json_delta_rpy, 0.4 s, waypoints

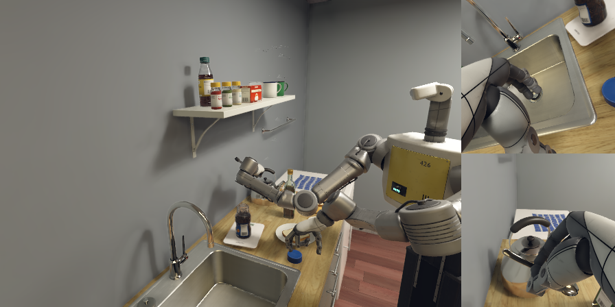R 488 -687 1137, 4 -57 -82, -91 -35 21, 0, tips 19 45 122, 19 60 123, 7 47 73, -11 45 65. L 522 -86 1065, 0 0 -100, -86 52 0, 85, tips 10 0 134, 26 -102 135, 7 -101 135, -11 -43 71. Camera 1035 656 1697, -29 -92 -27, -95 31 -4

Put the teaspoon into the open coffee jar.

{"right": {"position": {"x": 47.2, "y": 47.4, "z": 35.4}, "rotation": {"roll": -14.8, "pitch": -3.8, "yaw": 15.3}, "thumb": {"thumb_x": -0.1, "thumb_y": 4.3, "thumb_z": -2.2}, "index": {"index_x": 0.1, "index_y": -3.2, "index_z": -1.2}, "middle": {"middle_x": -0.1, "middle_y": 1.0, "middle_z": -0.5}, "ring": {"ring_x": 0.0, "ring_y": 0.0, "ring_z": 0.1}}, "left": {"position": {"x": -0.1, "y": 0.1, "z": 0.1}, "thumb": {"thumb_x": -0.1, "thumb_y": -0.4, "thumb_z": 0.0}, "index": {"index_x": 0.0, "index_y": 0.3, "index_z": 0.0}, "middle": {"middle_x": 0.0, "middle_y": -0.2, "middle_z": 0.0}, "ring": {"ring_x": 0.0, "ring_y": -0.3, "ring_z": -0.7}}}
